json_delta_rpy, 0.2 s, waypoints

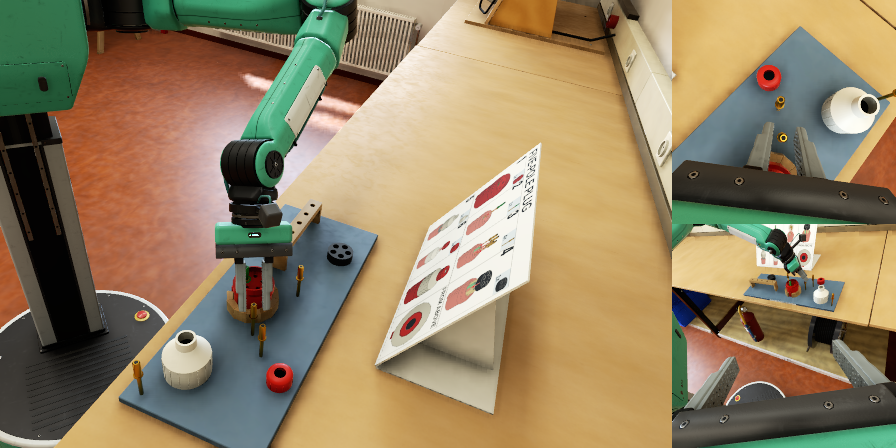R 371 -232 366, 27 80 -54, 94 -34 -4, 110. L 671 271 91, 48 -16 -86, -32 -95 0, 24. Camera 1153 49 652, -65 47 -60, 50 86 13

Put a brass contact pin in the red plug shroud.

{"right": {"position": {"x": -0.3, "y": 0.1, "z": 0.0}, "rotation": {"roll": 0.0, "pitch": 0.0, "yaw": -0.1}}, "left": {"position": {"x": 1.5, "y": -1.0, "z": -3.2}, "rotation": {"roll": 0.0, "pitch": -0.2, "yaw": 0.0}}}
